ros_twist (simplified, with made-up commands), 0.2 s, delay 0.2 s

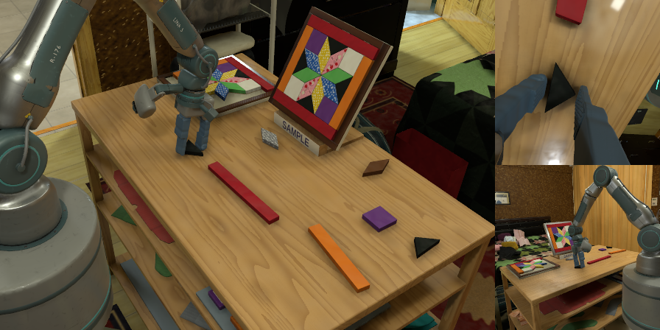R 471 -2 20, -22 6 -97, -95 22 23, 47. Base. Camera -279 -870 840, 60 52 -61, 66 -75 2

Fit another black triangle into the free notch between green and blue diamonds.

twist: {linear: {x: 0.002, y: 0.000, z: -0.001}, angular: {x: 0.00, y: 0.00, z: 0.00}}
gripper: {position: 0.034}
cmd_vel: {linear: {x: 0.000, y: 0.000}, angular: {z: 0.00}}
